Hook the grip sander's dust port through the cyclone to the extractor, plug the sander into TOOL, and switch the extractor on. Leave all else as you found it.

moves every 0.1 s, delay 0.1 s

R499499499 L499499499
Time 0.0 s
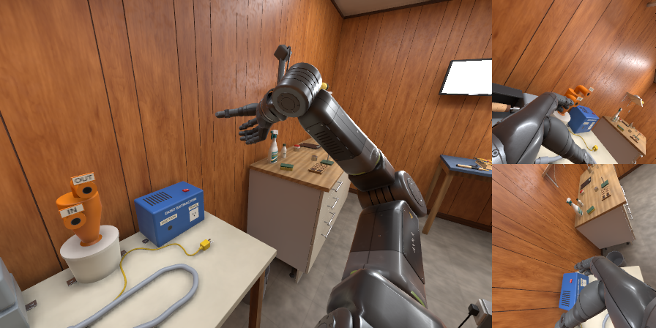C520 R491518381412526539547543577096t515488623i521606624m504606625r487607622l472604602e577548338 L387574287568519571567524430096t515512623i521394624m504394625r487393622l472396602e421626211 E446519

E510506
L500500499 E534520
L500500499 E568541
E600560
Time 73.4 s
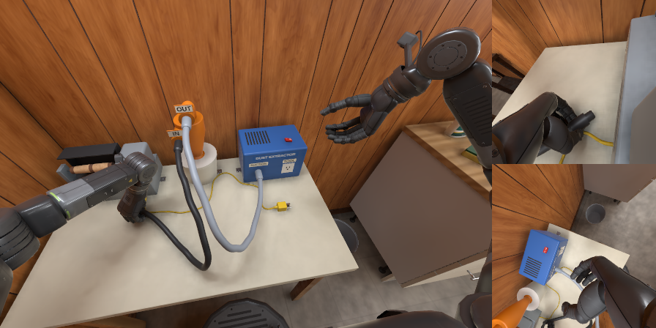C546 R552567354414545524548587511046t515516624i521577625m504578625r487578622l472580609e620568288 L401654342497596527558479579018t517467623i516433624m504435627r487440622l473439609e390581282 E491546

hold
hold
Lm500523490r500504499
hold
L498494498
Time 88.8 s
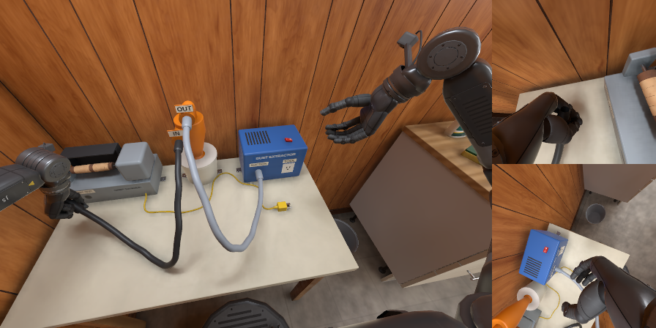C546 R552567354414545524549587511046t515516624i521577625m504578625r487578622l472580609e620568289 L365636335521593530580466550000t517451621i524448625m506459619r490456555l478458551e368566256 E491546

hold
Li493524486
hold
Lt508476486i493525486
hold
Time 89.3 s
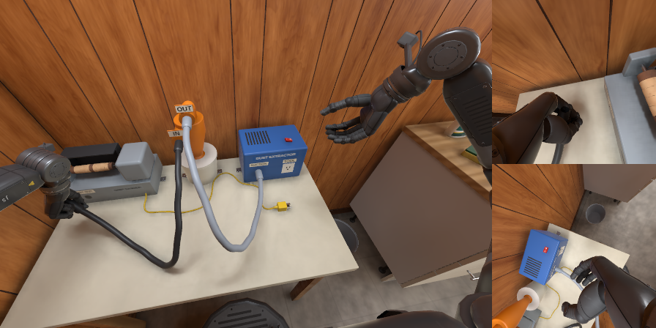C546 R552567354414545524549587511046t515516624i521577625m504578625r487578622l472580609e620568289 L365636335521593530580466550000t517451621i524448625m506459619r490456555l478458551e368566256 E491546

hold
Li493525486
Lm499503498
hold
Li493526486
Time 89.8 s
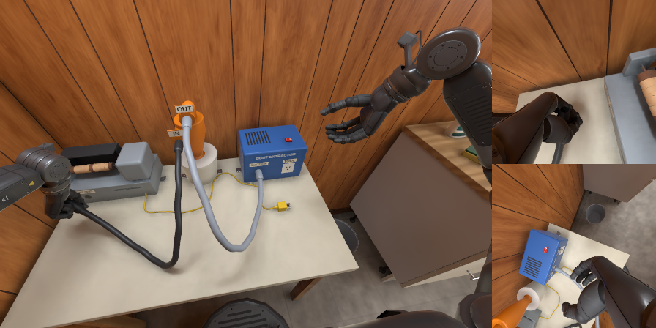C546 R552567354414545524549587511046t515516624i521577625m504578625r487578622l472580609e620568289 L365636335521593530580466550000t517451621i524448625m506459619r490456555l478458551e368566256 E491546

hold
hold
hold
Li493526485
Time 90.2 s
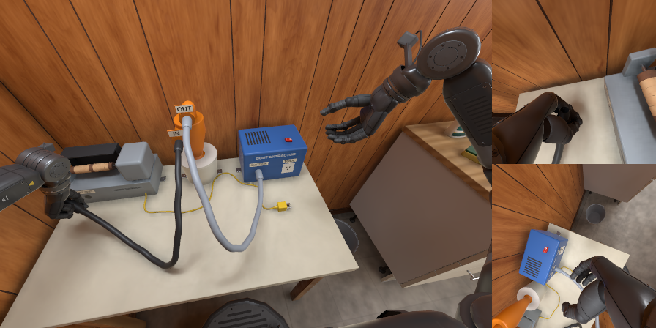C546 R552567354414545524549587511046t515516624i521577625m504578625r487578622l472580609e620568289 L365636335521593530580466550000t517451621i524448626m505459619r490456555l478458551e368566256 E491546

hold
Lt509475485
hold
hold
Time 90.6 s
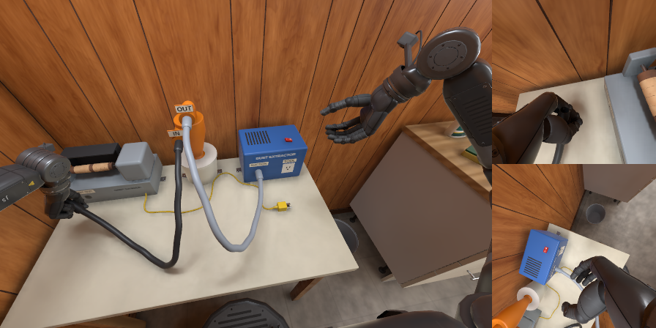C546 R552567354414545524549587511046t515516624i521577625m504578625r487578622l472580609e620568289 L365636335521593530580466550000t517451621i524449625m505459619r490456555l478458551e368566256 E491546

hold
Li493526485
hold
Lt510475485
hold
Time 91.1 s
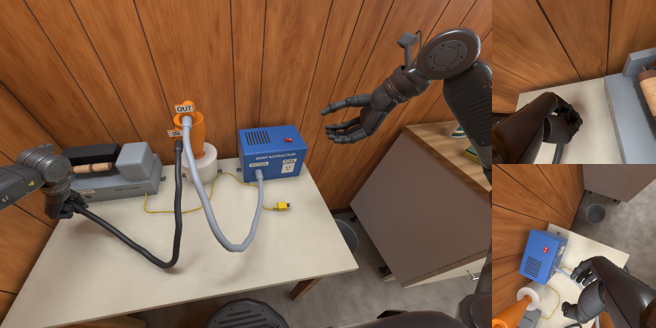C546 R552567354414545524549587511046t515516624i521577625m504578625r487578622l472580609e620568289 L365636335521593530580466550000t517451621i524449625m505459618r490456555l478458551e368566256 E491546

Lm500502499
Li493526485m499503499
hold
hold
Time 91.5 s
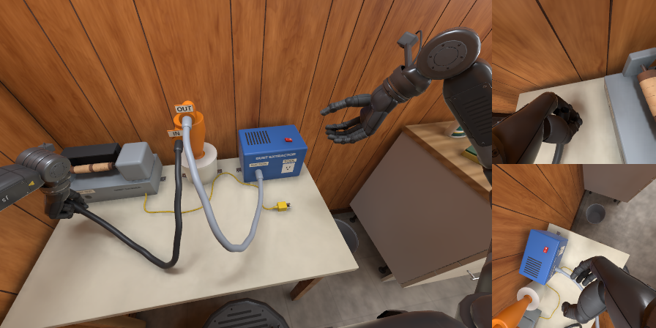C546 R552567354414545524549587511046t515516624i521577625m504578625r487578622l472580609e620568289 L365636335521593530580466550000t517451621i524449625m505459619r490456555l478458551e368566256 E491546

hold
hold
Lt510474485
Lm500502499
hold
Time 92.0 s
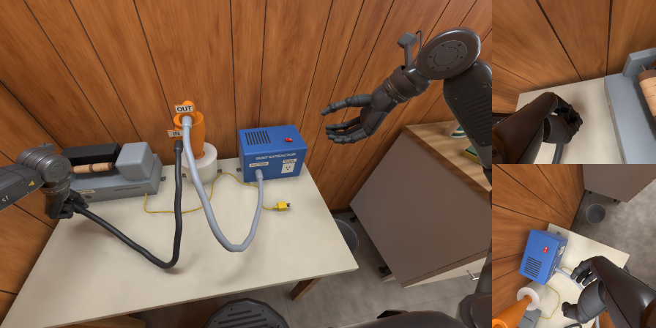C546 R552567354414545524549587511046t515516624i521577625m504578625r487578622l472580609e620568289 L365636335521593530580466550000t517451621i524449625m505460619r490456555l478458551e368566256 E491546

Lt511474485
Lm500503498
Lm500504497
hold
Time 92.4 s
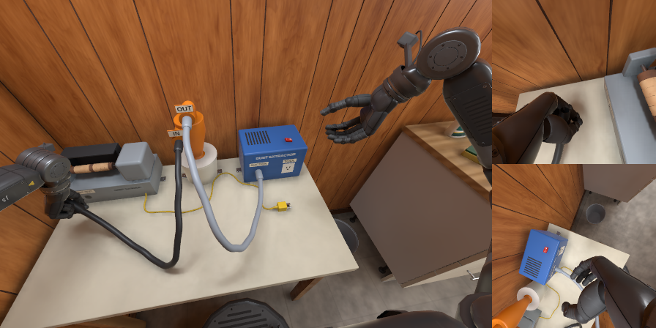C546 R552567354414545524549587511046t515516624i521577625m504578625r487578622l472580609e620568289 L365636335521593530580466550000t517451621i524449625m505459620r490456555l478458551e368566256 E491546

hold
Li492527485m499502499
L500500498t511474484
L502503494500497501500
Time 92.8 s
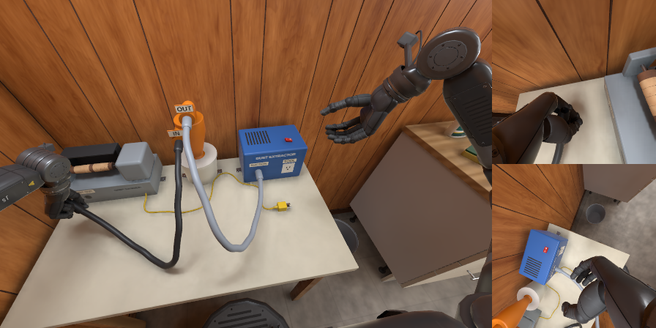C546 R552567354414545524549587511046t515516624i521577625m504578625r487578622l472580609e620568289 L365636335521593530580466550000t517451621i524448626m506459619r490456555l478458551e368567256 E491546

L504506488499493502500i492527484
L506511480497490502500
L508515474496487503500
L509517471496485503500
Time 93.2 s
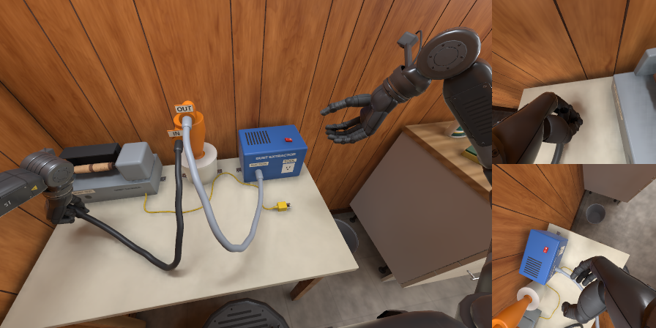C546 R552567354414545524549587511046t515516624i521577625m504578625r487578622l472580609e620568289 L367640329517594529574469559000t517451621i524449625m506459619r490456555l478458551e368568254 E491546

L509516471496484503500
L508515472495484503500
L508515474495484504500t511473484m500501499
L508514476495483504500
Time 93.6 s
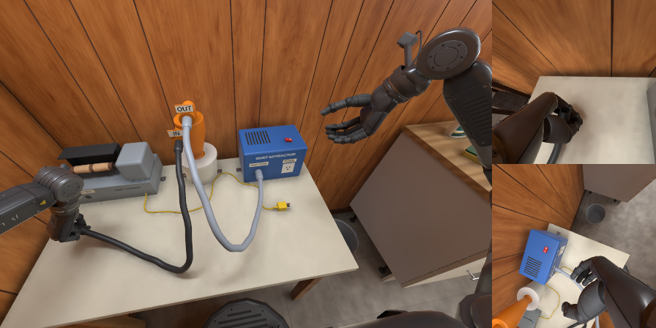C546 R552567354414545524549587511046t515516624i521577625m504578625r487578622l472580609e620568289 L370647317506596526560476577000t518451621i524449626m505460619r490456555l478458551e368570253 E491546

L508514478495483504500t511473484m500501500
L507513481495482504500m499503498
L506512484495482504500m499504497
L505510488496483504500t511473484m499503498e505505510
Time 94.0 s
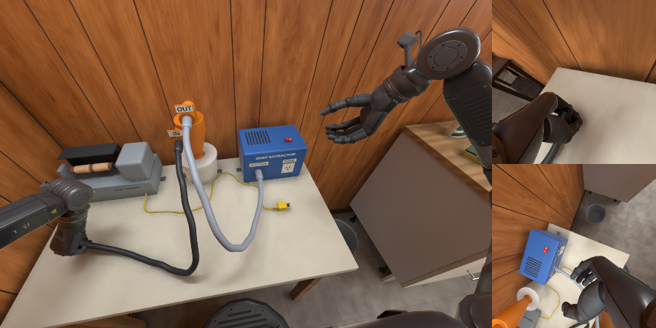C546 R552567354414545524549587511046t515516624i521577625m504578625r487578622l472580609e620568289 L372652308495598519539484591000t518451621i524448626m505460619r490456555l478458551e369574254 E491546

L503508492496485504500
L502505496497489503500m500501499
L502503499498493502500t511472483m500501499
L500501500499496502500
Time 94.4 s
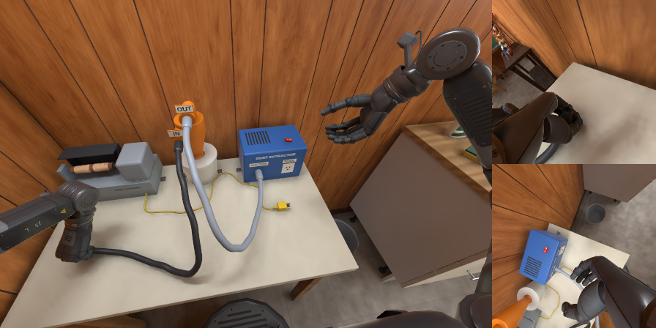C546 R552567354414545524549587511046t515516624i521577625m504578625r487578622l472580609e620568289 L373655305490599512522490597000t518452622i524448626m505461619r490456555l478458551e370575257 E491546

hold
hold
hold
L500500500500500501500t508479489i494520490
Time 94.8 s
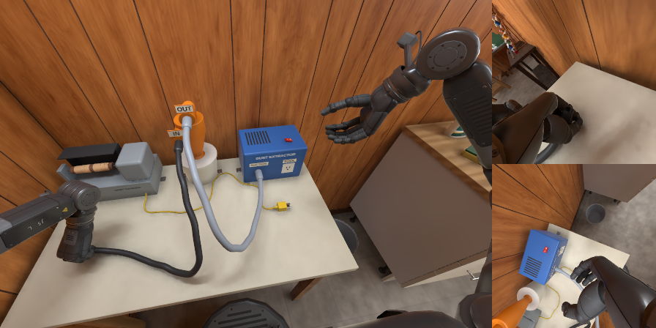C546 R552567354414545524549587511046t515516624i521577625m504578625r487578622l472580609e620568289 L373656305489599511519491598000t518452622i524448626m505460619r490456555l478458551e371575257 E491546

Lt502494498i498506498m500501500
Lt500501500i500499500m500499500
L500500499t500501500i500499500m500498500
Lt499499499i500499499m499497500
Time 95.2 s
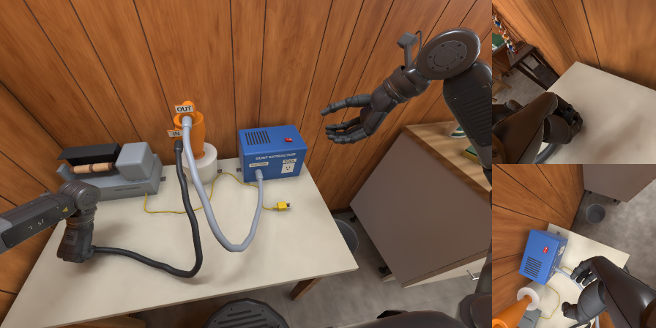C546 R552567354414545524549587511046t515516624i521577625m504578625r487578622l472580609e620568289 L373656305489599511519491598000t519457623i525446626m505460619r490456555l478458551e371575257 E491546

Lt499498498i500498499m499497500
Lt498504499i500493499m498489503r500501502l500501502
Lt497514500i499487499m499479505r500503506l500501503
Lt496523501i499482500m502470505r500504507l501503504
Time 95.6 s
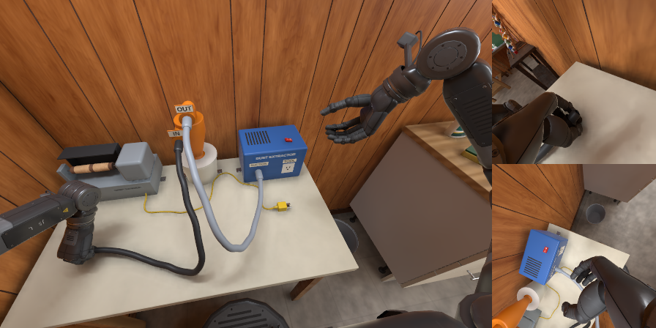C546 R552567354414545524549587511046t515516624i521577625m504578625r487578622l472580609e620568289 L373656305488599511519491598000t519460623i525443625m503454620r490456556l478459552e371576257 E491546

Lt496528500i499483500m502471503r500501505l501501505
Lt498517500i500488500m502482501r500500502
Lt500507500i500494500m502487501r500500502l500500503
Lm503491501r500500502
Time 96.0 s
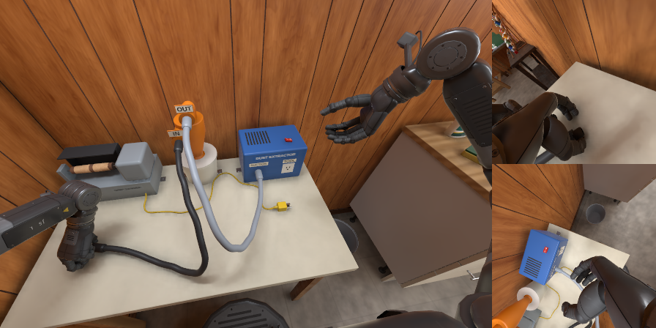C546 R552567354414545524548587511046t515516624i521577625m504578625r487578622l472580609e620568289 L373656305488599511519491598050t514488624i524422625m505424624r490459563l479461557e371575257 E491546

Lm503492502r500500502l500500502
Lm502493502r500500502
hold
hold
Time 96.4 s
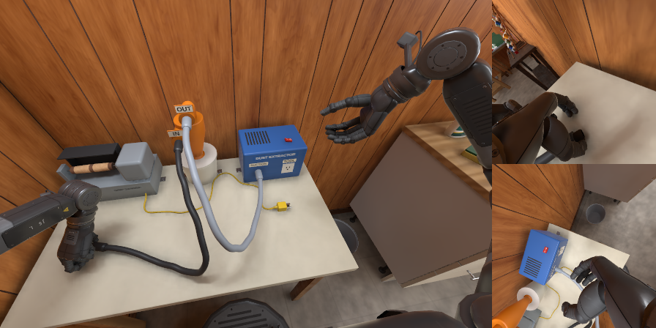C546 R552567354414545524548587511046t515516624i521577625m504578625r487578622l472580609e620568289 L373656305488599511519491598052t515487624i524421625m507419625r490459565l478461559e371575257 E491546

L500492499
L501482499500501500500m500496501
L505470499499505502500t500499500m499502500
L510463498497510505500t500498500m499505499
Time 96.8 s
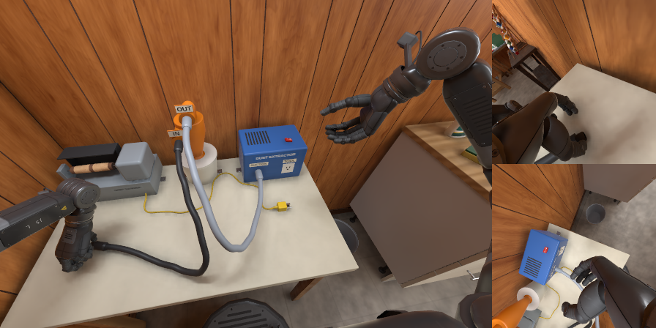C546 R552567354414545524549587511046t515516624i521577625m504578625r487578622l472580609e620568289 L374651305488599511520492598054t515487624i524421625m508415626r490460566l478461560e370573256 E491546

L517455498496514507500e497480505
L522451498495515507500m499503500e499472512
L526449499496514506500e501468515
L527450499496512505500e504459519
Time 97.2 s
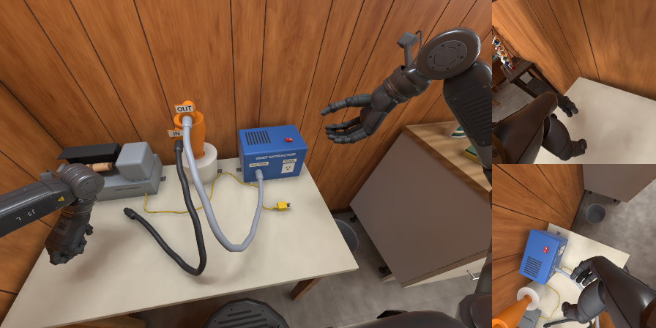C546 R552567354414545524549587511046t515516624i521577625m504578625r487578622l472580609e620568289 L381632305481598509539499592050t515486624i524421625m506420625r490460566l478461560e369563260 E491546

Re500501500 L528450499496510505500e508450523
L527451499496509505500e513446523
L528451499497508504500e517447521
L528450499497507504500e520447518
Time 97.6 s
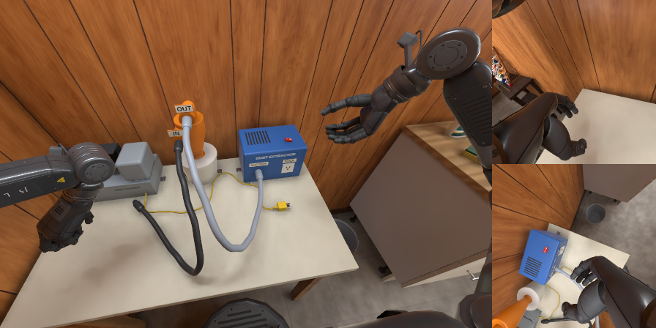C546 R552567354414545524549587511046t515516624i521577625m504578625r487578622l472580609e620568289 L392612304475597508553507585050t515486624i524421625m506420625r490460566l478461560e373541268 E491546

L529450499497507503500e523448515
L530451499497507503500e527449513
L531453498497507503500e530450510
L532453498497507503500e534451508
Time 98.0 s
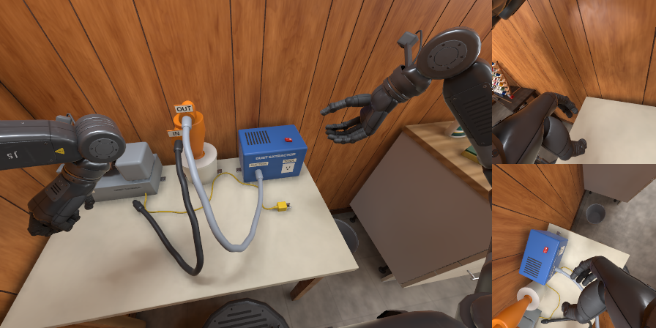C546 R552567354414545524548587511046t515516624i521577625m504578625r487578622l472580609e620568289 L402594304472596508560512579050t515486624i524421625m506420625r490460566l478461560e381525272 E491546

L534455496497507503500e536454505
L537457494498508504500e540455502
L539462492498508504500e547454499
L543467489497509504500e557451494
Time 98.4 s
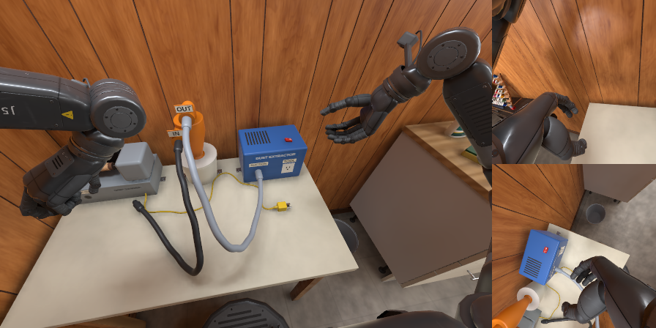C546 R552567354414545524549587511046t515516624i521577625m504578625r487578622l472580609e620568289 L419573302467594508568518571050t515486624i524421625m506420625r490460566l478461560e401500274 E491546

L546477485497509504500e558460495
L548489481497509504500e552476501
L543503479497509503500e544489509
L537513479497508503500e539498513
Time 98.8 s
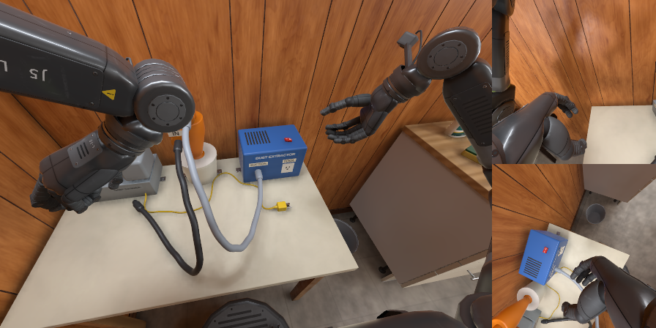C546 R552567354414545524548587511046t515516624i521577625m504578625r487578622l472580609e619568289 L438565296461592509575526560050t515486624i524421625m506420625r490460566l478461560e423488274 E491546

L525516483498506502500e530502513
L516514488e521504510
L506508494499501500500e510502505
L501503497
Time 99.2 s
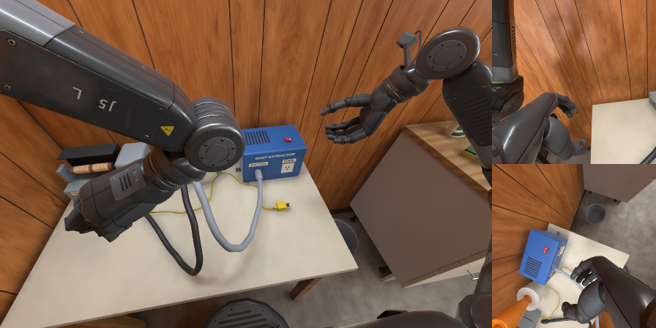C546 R552567354414545524548587511046t515516624i521577625m504578625r487578622l472580609e619568289 L448571290459591510579530554050t515486624i524421625m506420625r490460566l478461560e432489278 E491546

hold
L499499499500500499500
hold
R499498500501500500500
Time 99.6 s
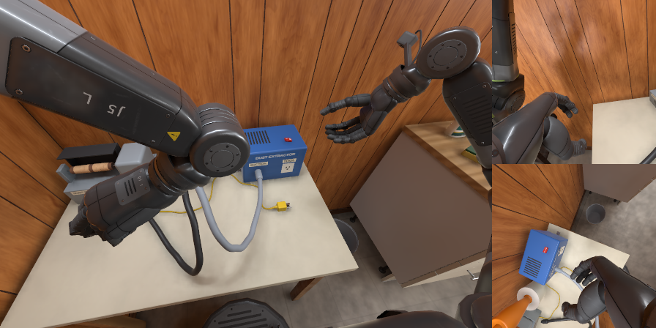C546 R552567354414545524548587511046t515516624i521577625m504578625r487578622l472580609e619568289 L448571290460591509579530554050t515486624i524421625m506420625r490460566l478461560e432489278 E491546

R498496503503499500500 L499499500
R497494507507497499500e501495500
R496491511510495498500e502495499
R496487514514494497500e501494500
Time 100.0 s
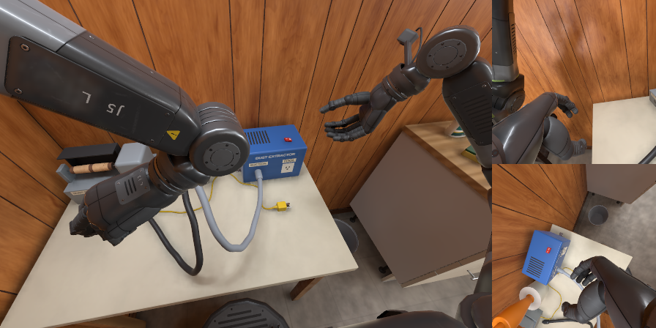C546 R551565356414544525549585518046t515516624i521577625m504578625r487578622l472580609e619567289 L448571290460591509579530554050t515486624i524421625m506420625r490460566l478461560e432489278 E491546

R495483517518493496500e501492501
R495480520522491494500e502490500
R495476522525490492500e502489500
R496471524528489490500e502488500
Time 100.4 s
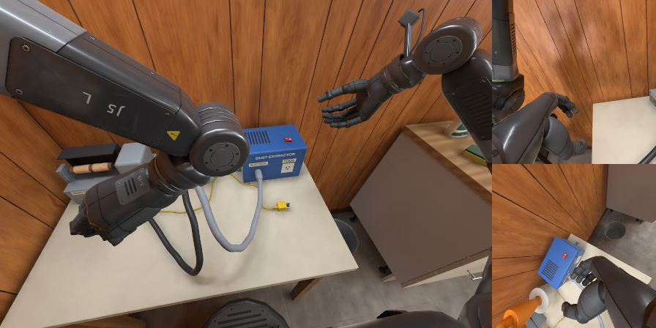C546 R550559364414543526551573546046t515516624i521577625m504578625r487578622l472580609e619563290 L448571290460591509579530554050t515486624i524421625m506420625r490460566l478461560e432489278 E491546

R496468525532488487500e502487500
R498464524535487484500e503486498
R499459523538487480500e503486498
R500455521541487476500e504484496
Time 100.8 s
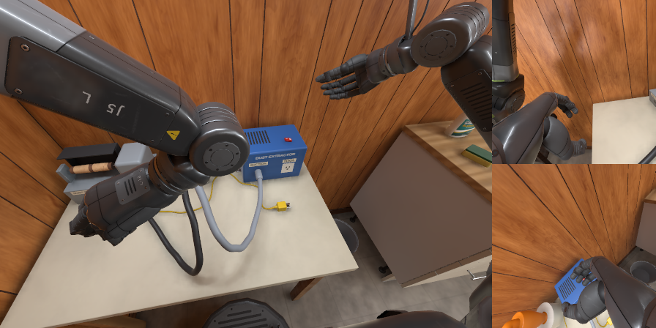C546 R549545375418547532549532581046t515516624i521577625m504578625r487578622l472580609e620557290 L448571290460591509579530554050t515486624i524421625m506420625r490460566l478461560e432489278 E491546

R499454517542488472500e503484497
R500450513544489467500e505483494
R501450509545491464500e504484494 Le501500501
R501447505548493461500e504483492
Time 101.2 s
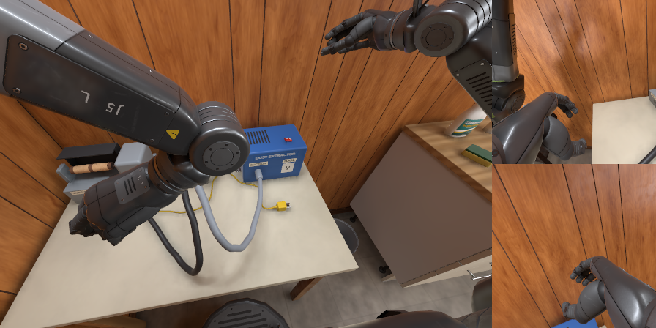C546 R550526383434556550531460586046t515516624i521577625m504578625r487578622l472580609e621550289 L448571290460591509579530554050t515486624i524421625m506420625r490460566l478461560e432489278 E491546

R500449501549495458500e504484492
R497446497551498457500e502486495
R492450495548500460500e499490500
R486459493543501465500e497491503
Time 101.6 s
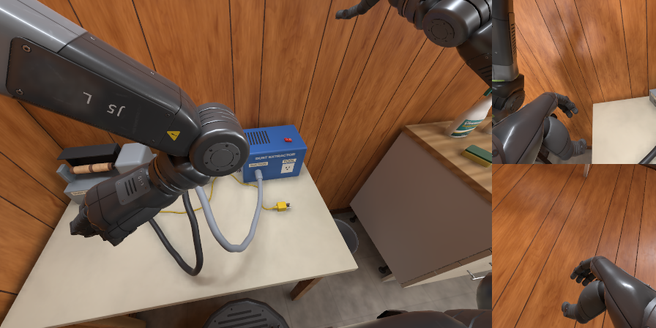C546 R551504385461540583485409537046t515516624i521577625m504578625r487578622l472580609e622544287 L448571290460591509579530554050t515486624i524421625m506420625r490460566l478461560e432489278 E491546

R481465491541501466500e496490504
R478474488538500465500
R476482487535500464500
R476490486533500464500
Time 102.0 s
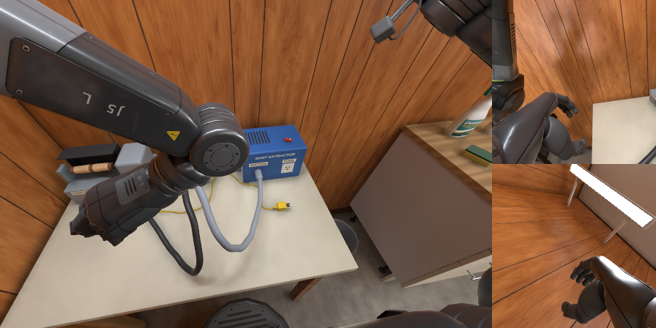C546 R544490382474504596439422486046t515516624i521577625m504578625r487578622l472580609e620539289 L448571290460591509579530554050t515486624i524421625m506420625r490460566l478461560e432489278 E491546

R476498487531500464500e497492502
R478505489528500465500e496494504
R481510493525500465500
R484514496522501466500
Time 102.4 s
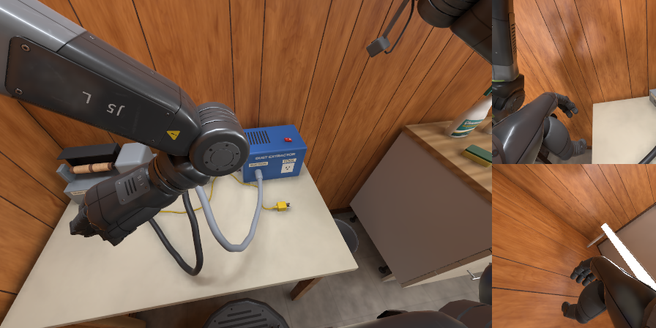C546 R535490377468477592411475463046t515516624i521577625m504578625r487578622l472580609e619536290 L448571290460591509579530554050t515486624i524421625m506420625r490460566l478461560e432489278 E491546

R487516497520501468500
R491518499517501470500
R496518501515501472500
R498516502513501475500
